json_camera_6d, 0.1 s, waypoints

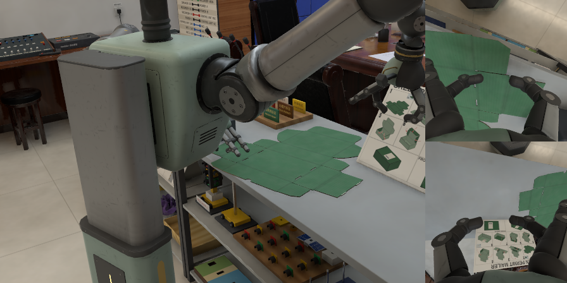R 426 -58 1138, 0 86 52, -66 -39 64, 43, tips 0 -31 129, 23 103 129, 0 29 130, -23 103 129. L 35 36 1738, 17 94 28, -68 -10 73, 42, tips 0 31 129, 23 -103 129, 0 -29 130, -23 -103 129. Base. Camera 738, -7 -92 -38
{"right": {"position": [0.426, -0.058, 1.138], "rotation": [-0.750, 0.341, -0.566, -0.661, -0.390, 0.641], "gripper": 0.043, "thumb": [0.000, -0.031, 0.129], "index": [0.023, 0.103, 0.129], "middle": [0.000, 0.029, 0.130], "ring": [-0.023, 0.103, 0.129]}, "left": {"position": [0.035, 0.036, 1.738], "rotation": [-0.719, 0.314, -0.621, -0.675, -0.100, 0.731], "gripper": 0.042, "thumb": [0.000, 0.031, 0.129], "index": [0.023, -0.103, 0.129], "middle": [0.000, -0.029, 0.130], "ring": [-0.023, -0.103, 0.129]}, "base": [0.000, 0.000, 0.000]}

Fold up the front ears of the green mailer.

{"right": {"position": [0.429, -0.028, 1.157], "rotation": [-0.809, 0.322, -0.492, -0.584, -0.538, 0.608], "gripper": 0.043, "thumb": [0.000, -0.032, 0.129], "index": [0.023, 0.102, 0.129], "middle": [0.000, 0.029, 0.131], "ring": [-0.023, 0.102, 0.129]}, "left": {"position": [0.035, 0.036, 1.738], "rotation": [-0.721, 0.309, -0.620, -0.674, -0.103, 0.732], "gripper": 0.042, "thumb": [0.000, 0.032, 0.129], "index": [0.023, -0.102, 0.129], "middle": [0.000, -0.029, 0.131], "ring": [-0.023, -0.102, 0.129]}, "base": [0.000, 0.000, 0.000]}
